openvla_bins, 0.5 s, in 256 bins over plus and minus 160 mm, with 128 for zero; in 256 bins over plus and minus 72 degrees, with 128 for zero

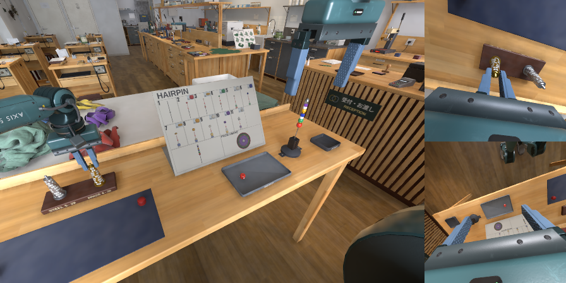R 195 -107 328, 0 81 59, -93 21 -29, 110. L -375 70 545, -1 81 59, -87 29 -41, 18. Base. Camera 476, 0 -81 -59

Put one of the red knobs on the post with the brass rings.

128 128 128 128 128 128 255 128 128 128 128 128 127 71 128 128 128
